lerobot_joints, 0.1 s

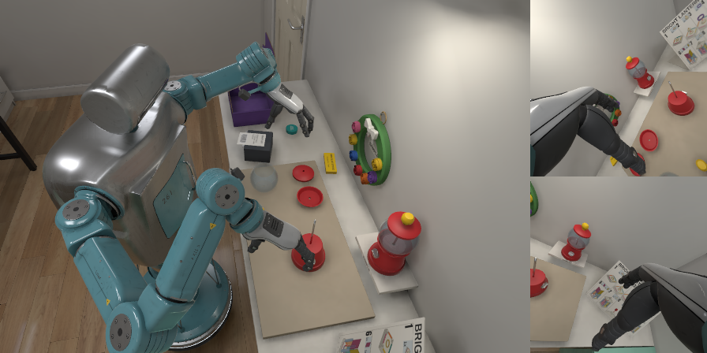R joints 97 40 -49 107 67 -111 53, 499 -210 414, 0 0 -100, 100 0 0, 96, tips 15 -12 123, 21 106 124, 4 106 125. L joints 101 47 -53 124 78 -111 67, 427 202 401, 0 0 -100, -100 0 0, 96, tips 15 12 123, 21 -106 124, 4 -106 125. Torso joints 329. Base. Camera 560 -555 1051, -17 64 -75, 97 26 0
{"right_j1.pos": 96.9, "right_j2.pos": 40.2, "right_j3.pos": -49.2, "right_j4.pos": 107.0, "right_j5.pos": 67.1, "right_j6.pos": -110.9, "right_j7.pos": 52.5, "right_grip.pos": 100, "right_thumb_x.pos": 15.0, "right_thumb_y.pos": -12.0, "right_thumb_z.pos": 123.1, "right_index_x.pos": 21.2, "right_index_y.pos": 105.6, "right_index_z.pos": 124.3, "right_middle_x.pos": 4.0, "right_middle_y.pos": 106.3, "right_middle_z.pos": 125.3, "left_j1.pos": 100.9, "left_j2.pos": 47.4, "left_j3.pos": -52.9, "left_j4.pos": 123.7, "left_j5.pos": 78.1, "left_j6.pos": -111.3, "left_j7.pos": 67.1, "left_grip.pos": 100, "left_thumb_x.pos": 15.2, "left_thumb_y.pos": 12.0, "left_thumb_z.pos": 123.1, "left_index_x.pos": 21.2, "left_index_y.pos": -105.7, "left_index_z.pos": 124.2, "left_middle_x.pos": 4.1, "left_middle_y.pos": -106.2, "left_middle_z.pos": 125.3, "t1.pos": 328.6, "forward.pos": 0.0, "left.pos": 0.0, "turn_left.pos": 0.0}

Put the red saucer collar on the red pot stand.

{"right_j1.pos": 96.9, "right_j2.pos": 40.2, "right_j3.pos": -49.2, "right_j4.pos": 107.1, "right_j5.pos": 67.1, "right_j6.pos": -111.0, "right_j7.pos": 52.6, "right_grip.pos": 100, "right_thumb_x.pos": 15.0, "right_thumb_y.pos": -12.0, "right_thumb_z.pos": 123.1, "right_index_x.pos": 21.2, "right_index_y.pos": 105.6, "right_index_z.pos": 124.3, "right_middle_x.pos": 4.0, "right_middle_y.pos": 106.3, "right_middle_z.pos": 125.3, "left_j1.pos": 100.9, "left_j2.pos": 47.5, "left_j3.pos": -52.9, "left_j4.pos": 123.8, "left_j5.pos": 78.2, "left_j6.pos": -111.3, "left_j7.pos": 67.1, "left_grip.pos": 100, "left_thumb_x.pos": 15.2, "left_thumb_y.pos": 12.0, "left_thumb_z.pos": 123.1, "left_index_x.pos": 21.2, "left_index_y.pos": -105.7, "left_index_z.pos": 124.2, "left_middle_x.pos": 4.1, "left_middle_y.pos": -106.2, "left_middle_z.pos": 125.3, "t1.pos": 328.6, "forward.pos": 27.3, "left.pos": -50.0, "turn_left.pos": -0.6}
